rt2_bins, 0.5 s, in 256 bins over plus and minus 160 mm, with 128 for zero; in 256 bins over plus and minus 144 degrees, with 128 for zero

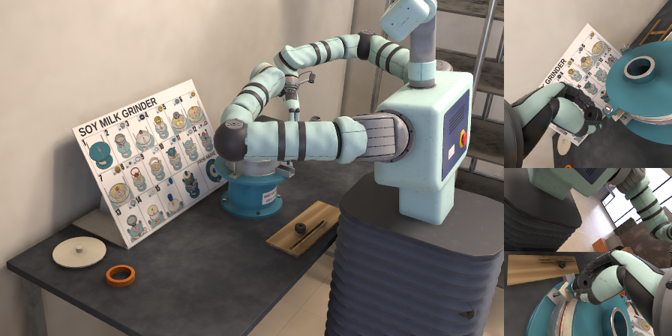R 427 -56 268, 0 0 -100, -57 82 0, 24, tips 13 20 105, 20 56 105, 5 57 105. L 502 121 298, -1 0 -100, -100 9 1, 24, tips 13 -21 104, 20 -57 105, 6 -57 105. Base. Camera -315 1410 978, 45 -76 -46, -85 -53 5

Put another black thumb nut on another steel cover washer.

0 128 127 128 128 128 128 227 128 128 128 128 128 128 128 128 128 142 116 121 128 128 151 226 128 128 128 128 128 128 128 128 128 128 128 128
